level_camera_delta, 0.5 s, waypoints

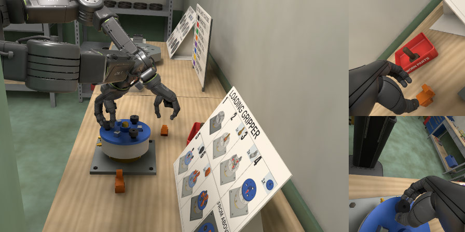R -166 468 911, 14 99 -10, -77 17 61, 24, tips 13 21 105, 20 58 106, 5 57 106, -8 34 55, -18 33 50. L 5 512 1078, 0 100 0, -100 0 1, 32, tips 13 -17 104, 20 -61 105, 6 -62 105, -8 -34 56, -18 -33 50. Base. Camera 1447, 3 43 90, 100 -7 0

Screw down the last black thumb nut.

R501501499499617500481t502514496i499493498m500495497r500500497l501501497 L500500499500500500501t500500500m500500500r500501499l501500500 B500500500
